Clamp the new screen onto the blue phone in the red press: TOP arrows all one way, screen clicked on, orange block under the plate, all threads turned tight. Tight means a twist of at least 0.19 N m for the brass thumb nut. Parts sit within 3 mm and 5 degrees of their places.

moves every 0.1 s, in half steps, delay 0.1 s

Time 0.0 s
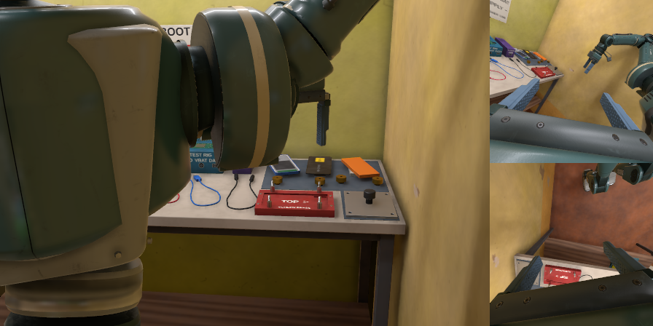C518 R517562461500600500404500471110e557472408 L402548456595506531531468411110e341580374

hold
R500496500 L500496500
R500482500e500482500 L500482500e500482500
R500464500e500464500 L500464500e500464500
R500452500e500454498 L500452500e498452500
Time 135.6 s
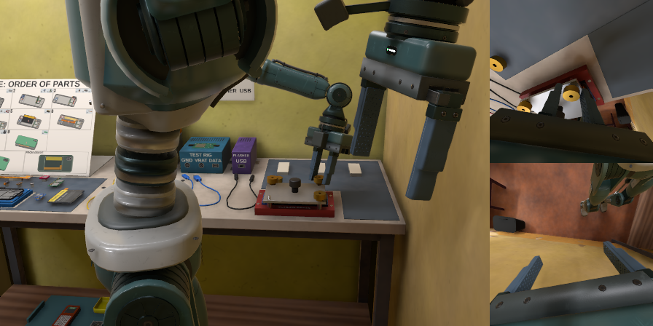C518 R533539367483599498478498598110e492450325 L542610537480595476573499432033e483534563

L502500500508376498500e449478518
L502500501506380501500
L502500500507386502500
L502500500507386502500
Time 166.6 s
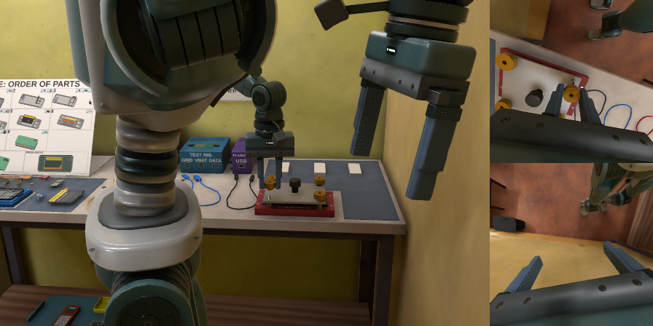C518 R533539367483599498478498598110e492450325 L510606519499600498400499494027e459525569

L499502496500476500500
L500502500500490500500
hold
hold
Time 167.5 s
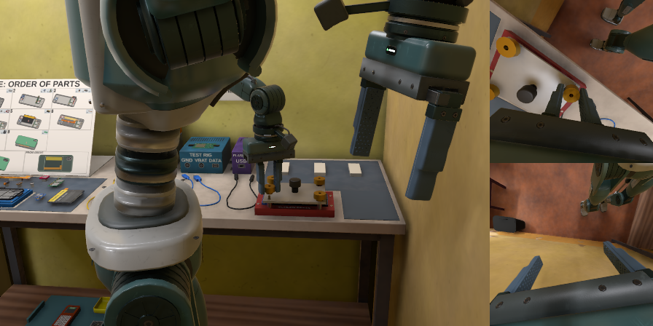C518 R533539367483599498478498598110e492450325 L510608518500600498404500472027e459527568

L500508500
L500506500
L498506500
L498506500500508500500
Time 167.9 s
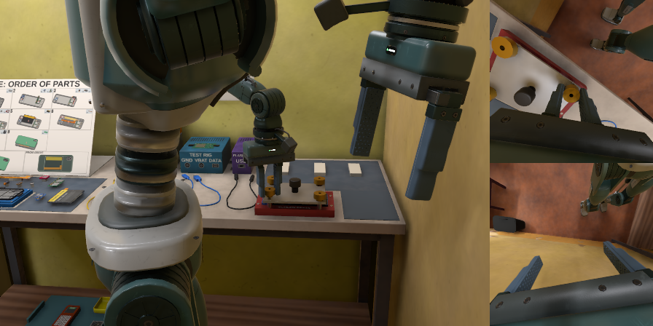C518 R533539367483599498478498598110e492450325 L510609518500600498404500472027e459528568

L500504500500550502500
L500502500500594502500
L500502500500620500500
L500502500500626500500
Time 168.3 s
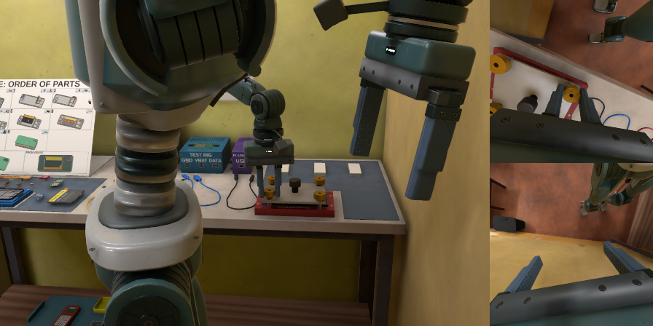C518 R533539367483599498478498598110e492450325 L510610518500600498400500505027e460528568

L500502500502624500500
L500502500502624500500
L500502500500626500500
L500502500500624500500e511490503
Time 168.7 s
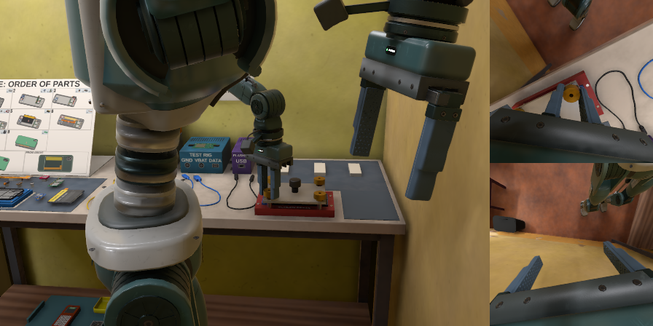C518 R533539367483599498478498598110e492450325 L510610518500600498442501581027e461526568

L500502500502624500500
L500502500500624500500
L500502500500624500500
L500502500502624500500
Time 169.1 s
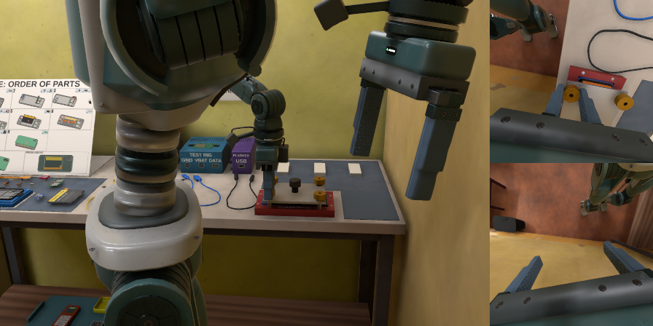C518 R533539367483599498478498598110e492450325 L510610518500600498527502596027e463525569

L500502500500624500500
L500502500500624500500
L500502500500626498500
L500502500500626498500
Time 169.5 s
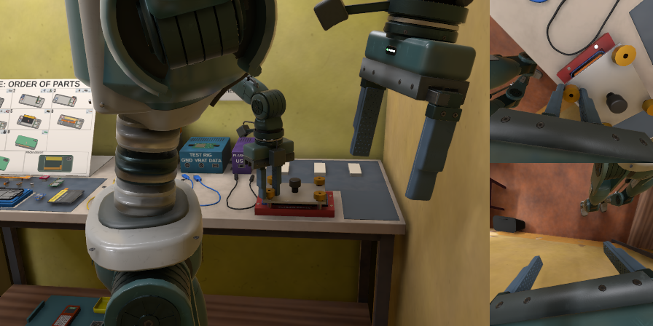C518 R533539367483599498478498598110e492450325 L510610518499600499592501540027e464524569

L500502500500624500500
L500502500500624500500
L500502500500624498500e511490502
L500502500500624500500
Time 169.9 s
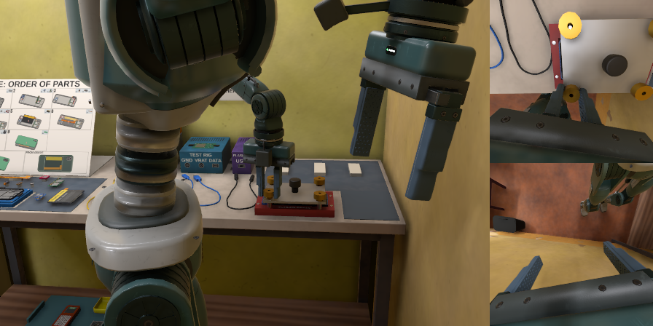C518 R533539367483599498478498598110e492450325 L510610518499600499588500453027e465523569

L500502500500624500500
L500502500500624500500
L500502500500624500500
L500502500500614500500
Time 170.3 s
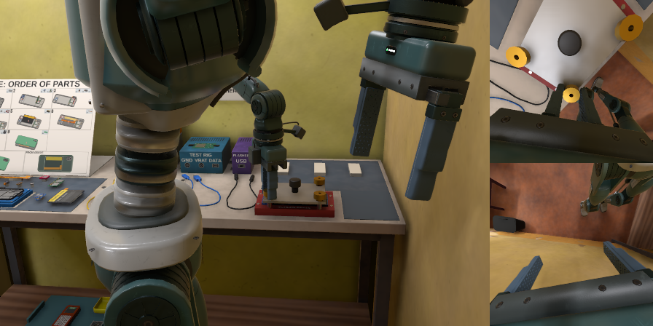C518 R533539367483599498478498598110e492450325 L510610518500600499518499402027e467521570

L500502500500574500500
hold
hold
L500502500500500500500
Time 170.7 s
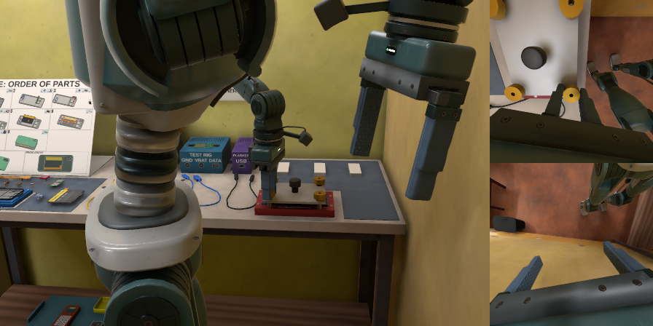C518 R533539367483599498478498598110e492450325 L510610518500600499464499407027e467521570

hold
L500502500500492500510
L500500500498450500506
L500500500498404500500
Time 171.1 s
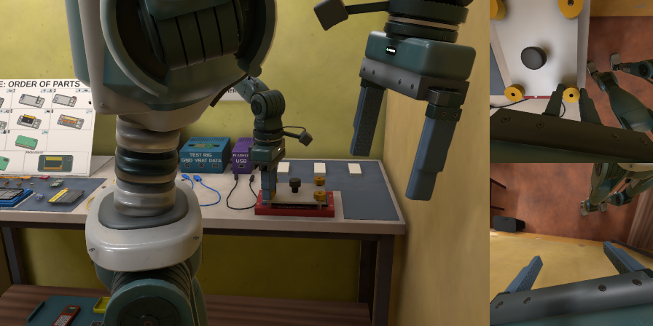C518 R533539367483599498478498598110e492450325 L510610518500600499465499406028e467521570

L500498500500380500500
L500498500500374500500
L500500500500376500500
L500500502500376500500
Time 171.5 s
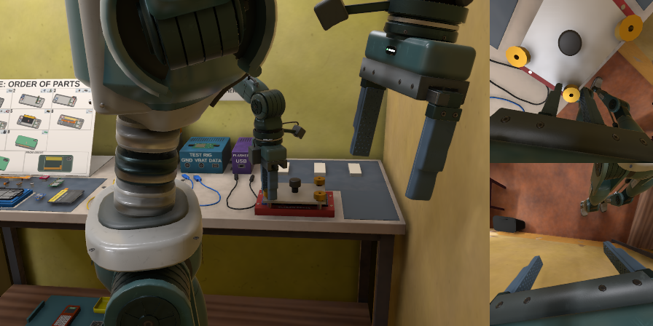C518 R533539367483599498478498598110e492450325 L510610517500600498540498408033e466521570

L500500500500376500500e500500500
L500500500500374500500
L500500500500376500500
L498500500500378502500
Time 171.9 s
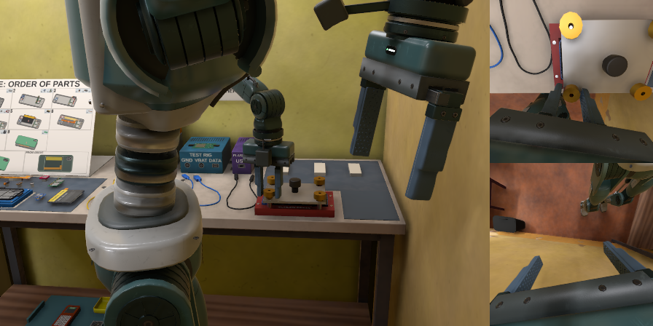C518 R533539367483599498478498598110e492450325 L510610518500600498597499475033e465522570

L500500500500376500500
L502500500500376500500
L500500498500376500500
L500500500500376500500
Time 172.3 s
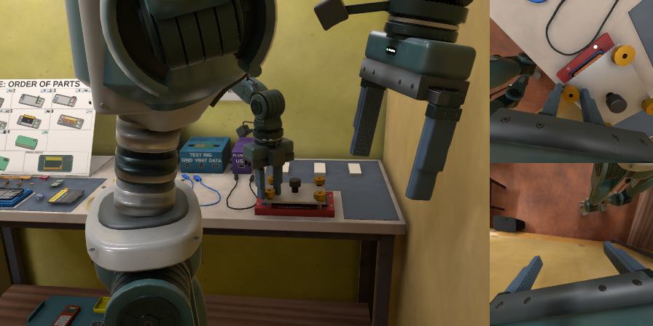C518 R533539367483599498478498598110e492450325 L510610518500600499581501559033e464524569

L500500500500376500500
L500500500500376500500
L500500500500376500500
L500500500500376500500
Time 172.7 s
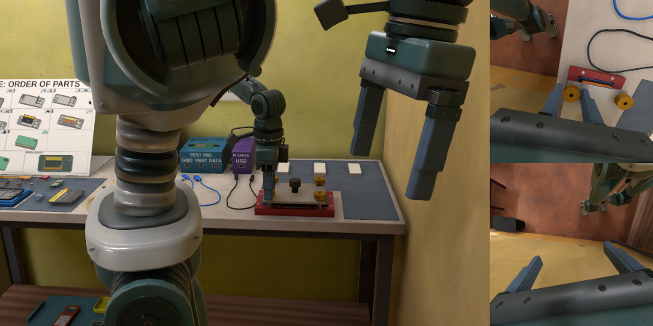C518 R533539367483599498478498598110e492450325 L510610518500600499505501600033e462525569

L500500500500376500500e498504499
L500500500500376500500
L500500500500374500500
L500502498500376500500
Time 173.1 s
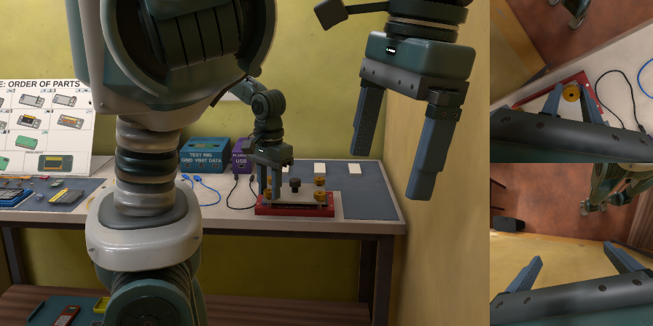C518 R533539367483599498478498598110e492450325 L510610518500600499425500566033e461526568

L500500500500376498500
L500500500500392498490
L500500500500476500500
L500500500500566500500
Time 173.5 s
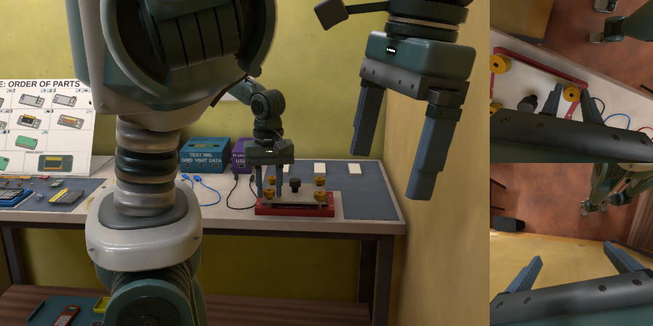C518 R533539367483599498478498598110e492450325 L510610518500600498402500483027e459528568

L500500500500614500500e514486505
L500500500500624500500
L500500500500624500500
L500500500500626500500
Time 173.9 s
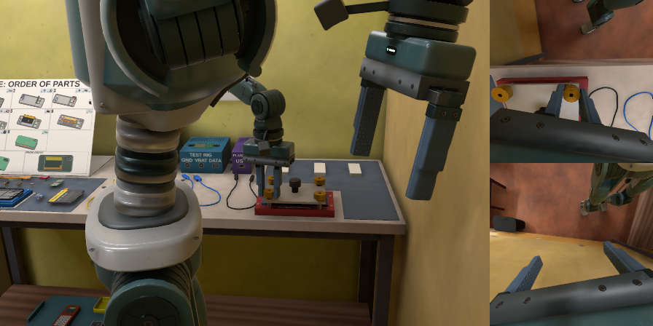C518 R533539367483599498478498598110e492450325 L510610518500600498412501548027e461526568

L500500500500624500500
L500500500500624500500
L500500500500624500500
L500500500500624500500
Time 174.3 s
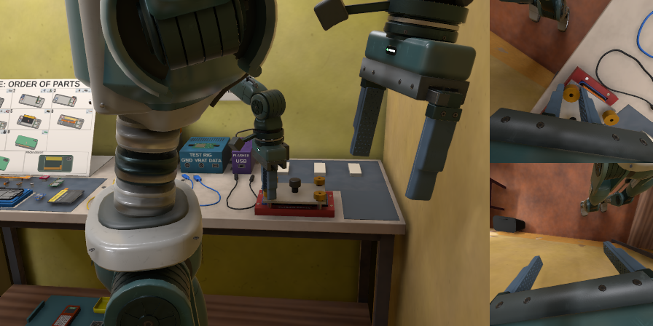C518 R533539367483599498478498598110e492450325 L510610518500600498483502599027e462525569

L500500500500624500500
L500500500500622500500
L500500500500624500500
L500500500500624500500
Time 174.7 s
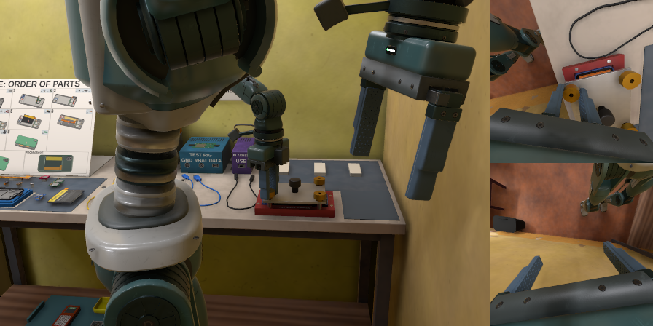C518 R533539367483599498478498598110e492450325 L510610518499600498574501568027e464524569

L500500500500626500500
L500500500500624500500e509490504
L500500500500624500500
L500500500500624500500
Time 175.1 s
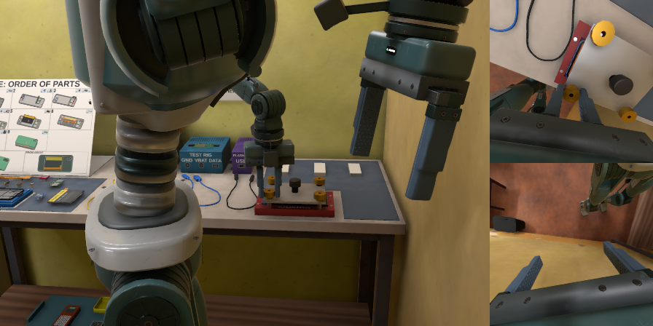C518 R533539367483599498478498598110e492450325 L510610518500600499600500495027e465523569

R500500500 L500500500500626500500
L500500500500624500500
L500500500500622500500
L500500500500624500500
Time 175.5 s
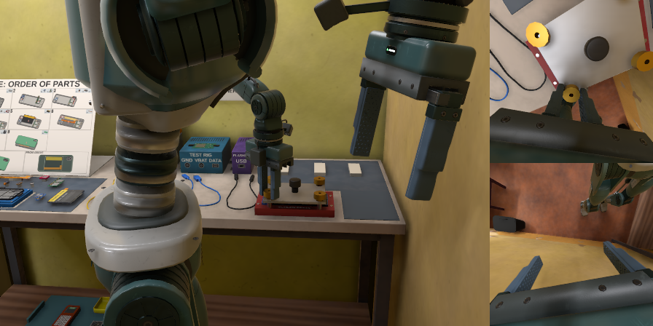C518 R533539367483599498478498598110e491450325 L510610518500600499549499413027e466522570

L500500500500624500500
L500500500500616500500
L500500500500574500500
hold
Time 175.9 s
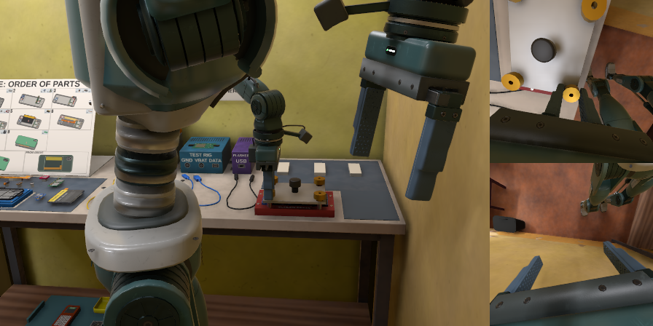C518 R533539367483599498478498598110e491450325 L510610518500600499476499403027e467521570

hold
L500500500500500500500
hold
L500500500500492500510
L500500500500450500506
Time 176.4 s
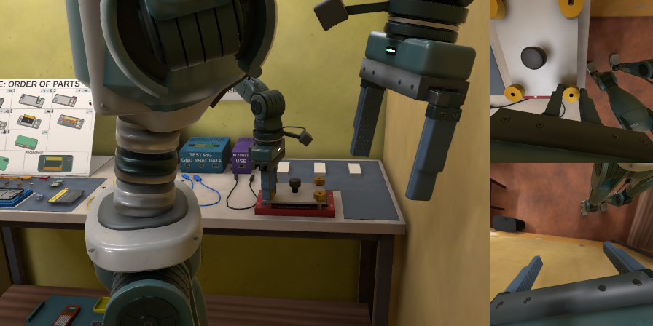C518 R533539367483599498478498598110e492450325 L510610518500600499464499407027e467521570

L500500500500406500500e500496502
L500500500500382500500
L502500500500376500500
L500500500500376500500
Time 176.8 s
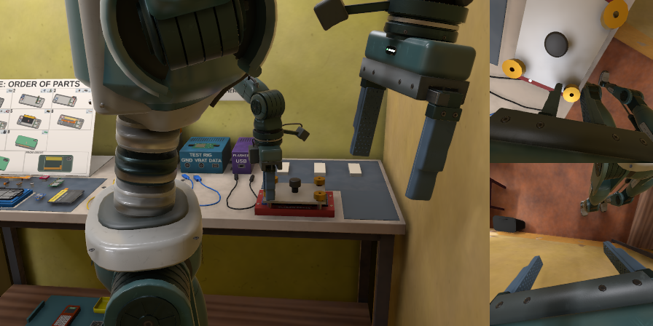C518 R533539367483599498478498598110e492450325 L510610518500600499519499402033e467521570

L498500500500376500500
L498500500500378500500
L500500500500376500500
L500500500500376500500
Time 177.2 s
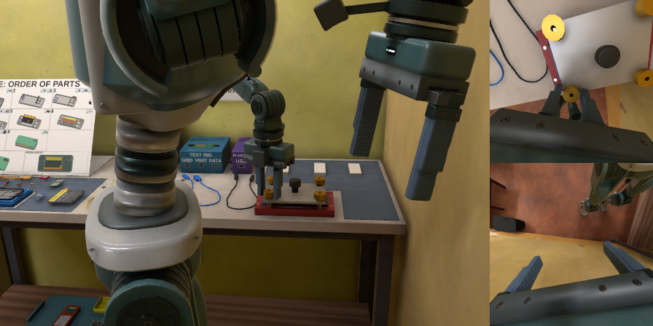C518 R533539367483599498478498598110e492450325 L510610518500600499588500453033e466522570

L500500500500376500500
L500500500500374500500
L500500500500378500500
L500500500500378500500
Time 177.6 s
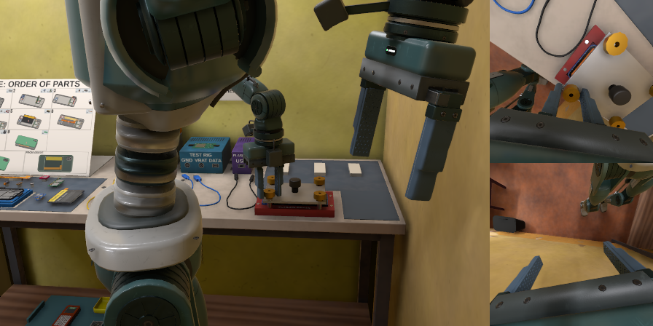C518 R533539367483599498478498598110e492450325 L510610518500600499591501541033e464524569

L500500500500378500500
L500500500500376500500
L500500500500376500500e498500500
L500500500500374500500
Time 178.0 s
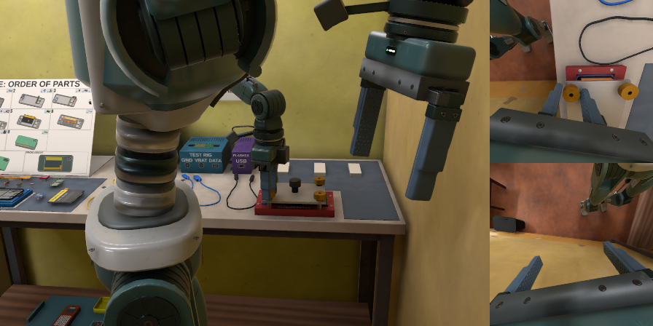C518 R533539367483599498478498598110e492450325 L510610518500600499527501596033e463525569

L500500500500378500500
L500502500500376500500
L500500500500376500500
L500500500500376500500
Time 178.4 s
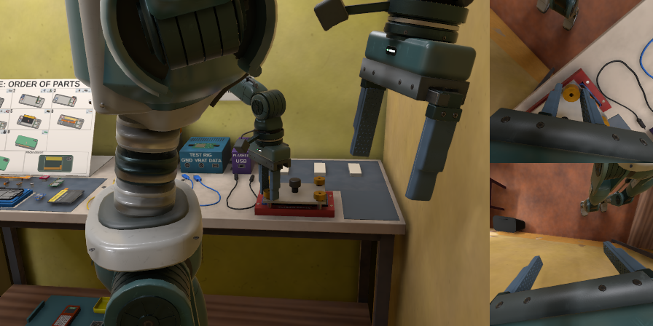C518 R533539367483599498478498598110e492450325 L510610518500600499441501581033e462526568

L500500498500376500500
L500500500500374500500
L500500500500392500490
L500500500500476500500
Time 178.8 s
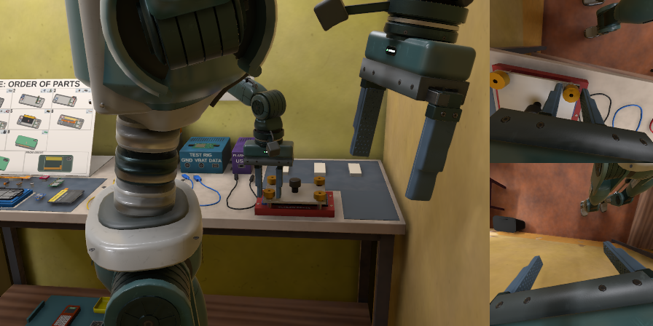C518 R533539367483599498478498598110e492450325 L510610518499600498400500505033e460528568

L502500500500566498500
L500500500500612498500e511488503
L500500500500624500500
L500500500500624500500
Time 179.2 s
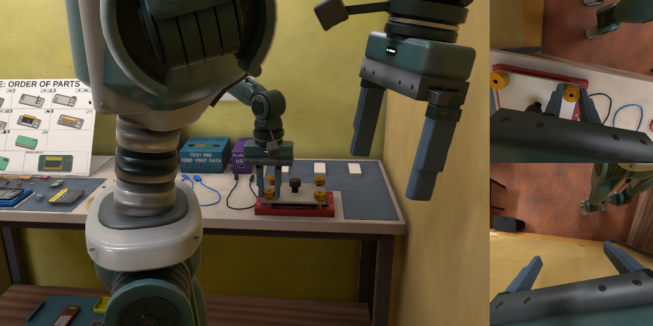C518 R533539367483599498478498598110e492450325 L510610518499600498404500527027e460527568

L500500500500624498500
L500500500500626498500
L500500500500624500500
L500500500500624500500
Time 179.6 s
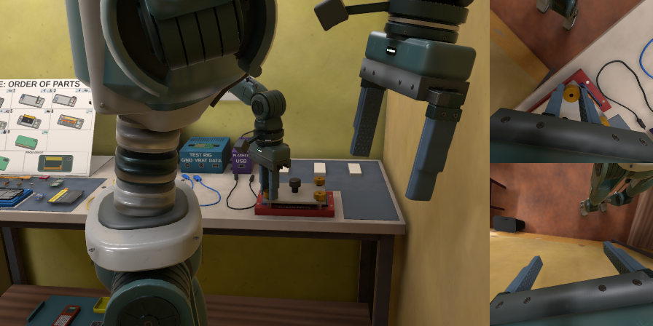C518 R533539367483599498478498598110e492450325 L510610518499600499472501596027e462526568

L500500500500624500500
L500500500500626500500
L500500500500624500500e509488504
L500500500500624500500
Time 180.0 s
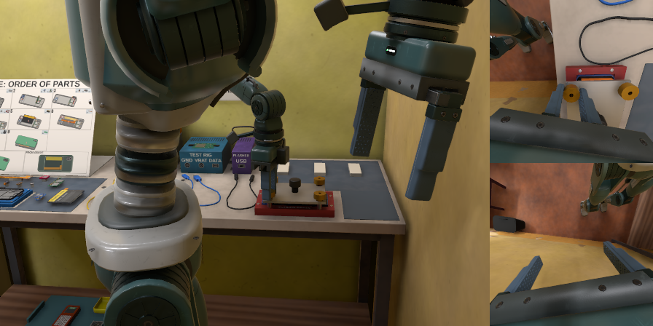C518 R533539367483599498478498598110e492450325 L510610518500600499548501588027e463525569

L500500500500624500500
L500500500500622500500
L500500500500624500500
L500500500500624500500
